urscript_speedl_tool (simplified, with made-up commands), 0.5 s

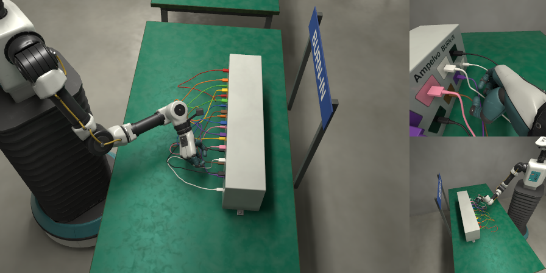R 43 1282 786, 64 76 -14, -20 0 -98, 9, tips 17 30 106, 18 64 108, 6 43 74, -10 40 66, -22 40 59. Base. Camera 1344, 3 82 57, 100 -3 0

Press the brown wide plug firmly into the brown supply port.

speedl(in_tool([0.091, 0.034, -0.116, 0.05, -0.23, -0.07]), a=5)
rq_move(223)
set_thumb([0.001, -0.005, 0.000])
set_index([0.000, 0.005, 0.000])
set_middle([0.000, 0.000, 0.000])
set_ring([0.000, 0.000, 0.000])
set_little([0.000, 0.000, 0.000])
set_base([0.000, 0.000, 0.000])
